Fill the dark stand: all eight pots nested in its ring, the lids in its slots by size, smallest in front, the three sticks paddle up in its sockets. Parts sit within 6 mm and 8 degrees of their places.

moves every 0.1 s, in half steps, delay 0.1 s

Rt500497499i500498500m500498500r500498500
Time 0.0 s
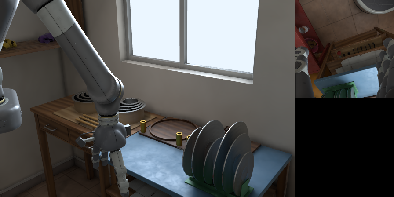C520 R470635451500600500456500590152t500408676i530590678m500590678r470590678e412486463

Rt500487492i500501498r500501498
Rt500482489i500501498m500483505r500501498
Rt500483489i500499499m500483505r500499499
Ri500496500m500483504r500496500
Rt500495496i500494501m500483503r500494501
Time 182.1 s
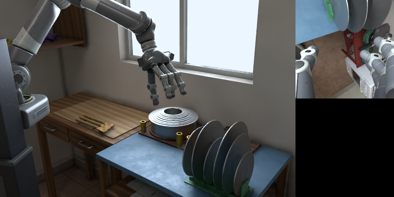C520 R514593515527588461550453428089t500432683i530570683m500545678r470564683e408501579

Rt500515502i500498500
Rt500515501i500498500r500497500 B499500504
Rt500515501i500498500r500497500 B497500511
Rt500515500i500498500 B495500520
Rt500515499r500498500 B494500528
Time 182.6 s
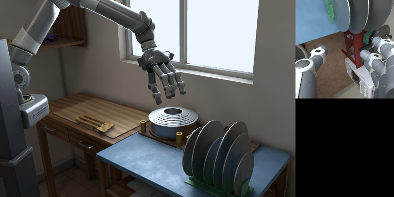C520 R514593519528588462553453429068t500453685i530567683m500545678r470560683e407501579

R501500502t500515499i500498500r500498500 B492500535
Rt500515498 B490500542
Rt500515498i500498500 B488499549
R498498501t500515497r500498500 B486499556
Rt500515496i500498500r500498499 B485499561
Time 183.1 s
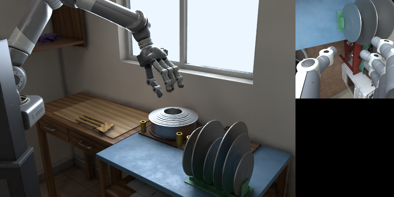C520 R512593540534588468564453439047t500475683i530565683m500545678r470558683e396501581

Rt500514496 B484499565
R500500500t500514495i500498500r500499499 B483499570
Rt500514495r500498500 B482499574
Rt500512495r500497500 B481499578
Rt500509495i500498500 B481498580
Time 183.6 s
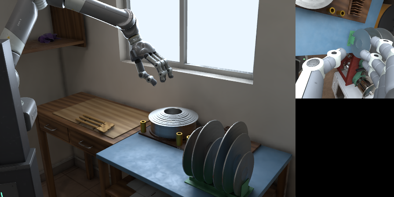C520 R502593572542588478578453459027t500495676i530563683m500545678r470555682e380501580

R500500500t500506496 B481498582
Rt500505496r500499500 B480498581
Rt500504496i500499499r500499499 B480498581
Rt500504495 B480498580
Rt500504495i500498499r500499499 B481498579
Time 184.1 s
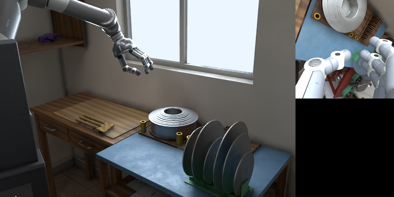C520 R481593605547588492587453485019t500503670i530561683m500545678r470552681e362501574

Rt500504495i500497500r500498499 B481498576
Rt500503496i500497500r500497499 B482498573
Ri500497500 B483499569
Rt500501499r500497500 B485499565
Ri500498499r500497499 B486499561
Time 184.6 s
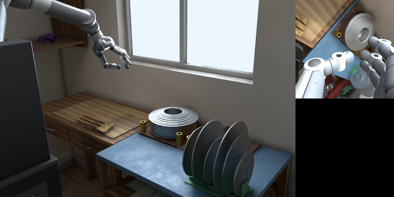C520 R455593626547588505588453509014t500507664i530557682m500545678r470549680e348501564

Ri500498499 B487499556
Ri500498499 B488499549
R502500499i500497500r500498499 B490499542
R502500499i500497500 B492499534
B494499527
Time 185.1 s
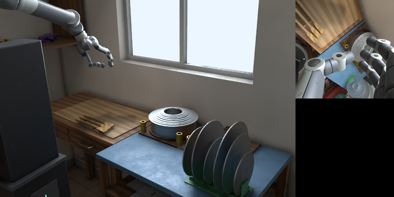C520 R435593635546588513585453525014t500507664i530553681m500545678r470545678e341501556

R502500499 B495499519
Ri500498499 B497499512
R502500499 B498499503
B492499491
Ri500498499 B481500476
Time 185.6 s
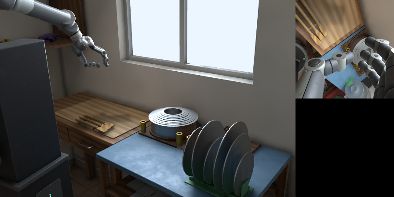C520 R432593636545588515584452528014t500507664i530551681m500545678r470545678e342501553

R507500495i500498499 B469500459
Ri500498499 B458502445
Ri500498499 B450503434
R505498496i500498499 B444504427
Ri500498499 B441504424
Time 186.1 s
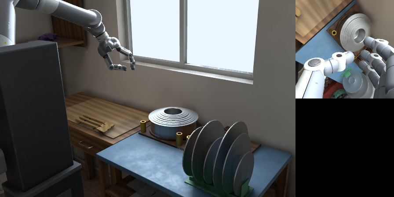C520 R480594608547588506587452511014t500507664i530547679m500545678r470545678e374501545

R501500497500502500500i500498499 B440505423
B442505426
B446504433
R496498501 B453504443
B462503454
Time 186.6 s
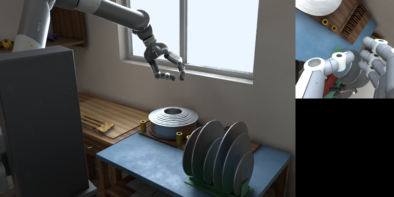C520 R535593554547588492587453485014t500507664i530545678m500545678r470545678e413502526

R497498503 B473502469
R496500506 B485502484
R496500506 B496501492
R496500506500498500500 B503501489
B508501475
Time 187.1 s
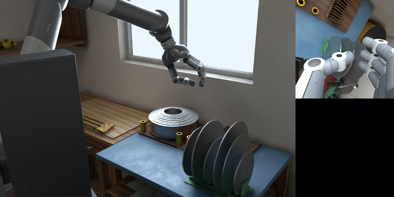C520 R542594544546588490586453481014t500507664i530545678m500545678r470545678e422501519

B511501459
R503500497 B514501445
R501500497500502500500 B516500435
R501500497 B519500428
B520500425
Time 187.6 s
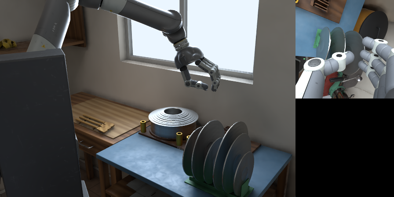C520 R556593524543588481580453463014t500507664i530545678m500545678r470545678e433502524

B519500424
B518500426
B517500433
B515500441
B512500453
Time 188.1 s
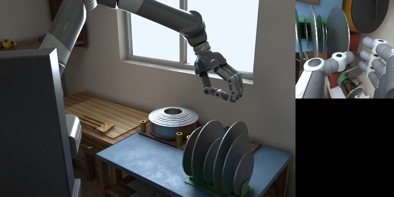C520 R566594497537588471569453445014t500507664i530545678m500545678r470545678e448501527

R500500500 B508500468
B504501484
R497498503
R499498503
hold
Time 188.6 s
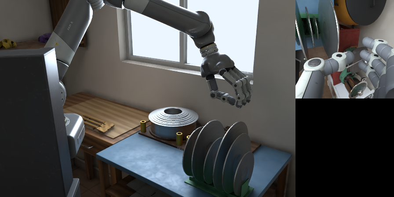C520 R568593489535588469565453441014t500507664i530545678m500545678r470545678e451501527

hold
R500500500
hold
hold
R500500500500498500500
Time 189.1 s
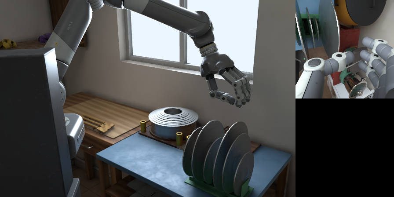C520 R568593490535588469565453441014t500507664i530545678m500545678r470545678e451502527

hold
B500500500
R500506500
R499516503
R499534503
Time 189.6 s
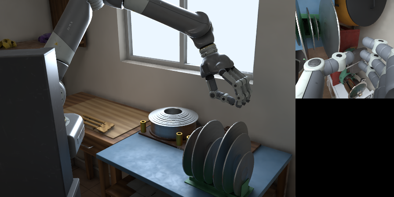C520 R568595490535588469566453441014t500507664i530545678m500545678r470545678e451502527

R499548504
R499546504
R499530504
R499516503
R498506501
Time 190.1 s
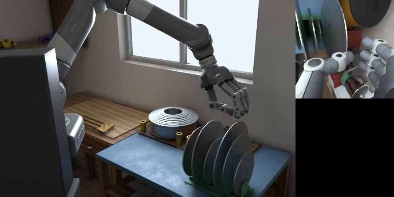C520 R568605491535588469566453442014t500507664i530545678m500545678r470545678e454505529

hold
hold
R500508500
R500520500
R502532499
R502538499
